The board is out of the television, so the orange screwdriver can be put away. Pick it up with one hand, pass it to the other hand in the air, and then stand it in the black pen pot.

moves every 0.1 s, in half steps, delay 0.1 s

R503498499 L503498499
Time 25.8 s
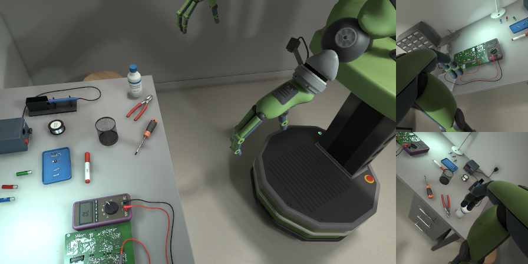C550 R514634487500600500414500450118t515472641i523610644m506610644e593508530 L544623354500600500586500550118t515527641i523390644m506390644e644510374

R503500499 L503502499
R503510499e498512499 L503510499e498514499
R503524499e498526499 L503524499e498528499
R503540499e500544500 L503540499e500544500
R503554499e497556501 L503554499e497556501
R503568499e491566504 L503568499e493562505
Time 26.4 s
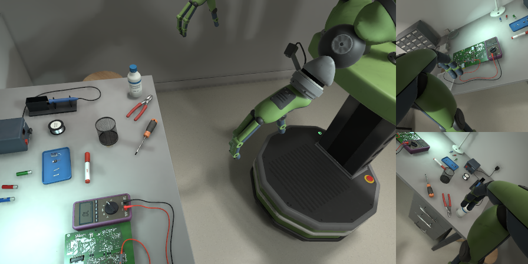C550 R514638487500600500414500450118t515472641i523610644m506610644e593511530 L544628354500600500586500550118t515527641i523390644m506390644e643513374

R502566501e492566503 L503568499e494564504
R504566502e494566504 L503568499e494564504
R504560502e497562501 L503562499e497562501
R504560500e497562501 L504560500e498562499
R503556499e501560498 L502556501e501560498
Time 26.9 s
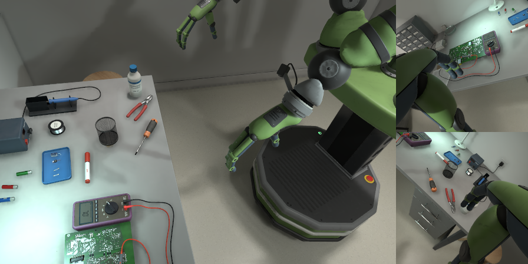C550 R514651488500600500414500450118t515472641i523610644m506610644e592523531 L544641354500600500586500550118t515527641i523390644m506390644e642525374

R503558499e498562499 L502558501e499562497
R503558499e498560499 L503558499e499562497
R503556499e498560499 L503558499e499560497
R503554499e500558500 L503556499e501558498
R503554499e501558498 L503554499e501558498
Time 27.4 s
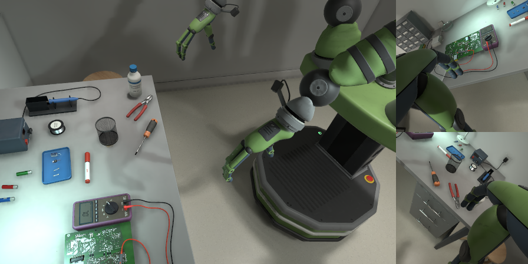C550 R514663487500600500414500450118t515472641i523610644m506610644e592535531 L544652354500600500586500550118t515527641i523390644m506390644e642537374

R502556501e498560499 L503556499e500560500
R502556501e498560499 L503556499e500560500
R502552501e501558498 L503554499e501558498
R503544499e507552495 L503544499e507556495
R503528499e507538495 L503530499e507542495
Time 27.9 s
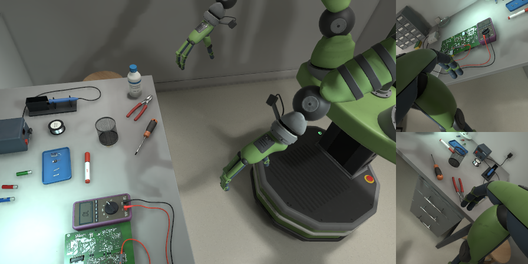C550 R514673487500600500414500450118t515472641i523610644m506610644e592546531 L544663354500600500586500550118t515527641i523390644m506390644e643548374

R503514499 Le505524494
hold
hold
hold
L502500501
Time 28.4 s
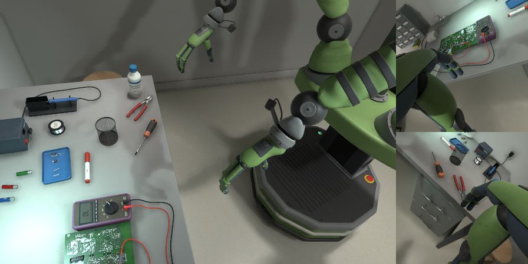C550 R514676487500600500414500450118t515472641i523610644m506610644e593551530 L544666354500600500586500550118t515527641i523390644m506390644e644553373

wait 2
L487498516499502502500t500496502i500505500m500505500
L472498533499506502500t500490502i500511500m500511500
L449500557496510503500t500490502i500512500m500512500
L433500574496514504500t500492503i500512500m500512500
L419502589495518506500t500492502i500512500m500512500
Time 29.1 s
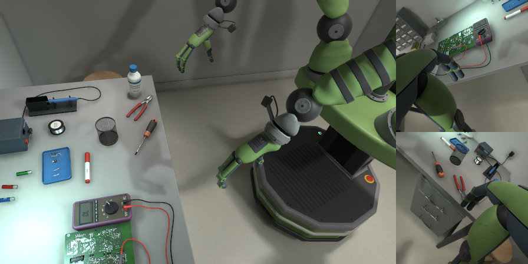C550 R514676487500600500414500450118t515472641i523610644m506610644e593551530 L540666358500600499588501548104t515518643i523400644m506400644e641554375

L413504597492520507500t500491499i500512500m500512500
L409506604492524507500t500495498i500512500m500512500
L410508607491526509500t500497498i500511500m500511500
L409508609491528509500t500494498i500505500m500505500
L410510607490530511500t500489500i500504500m500504500
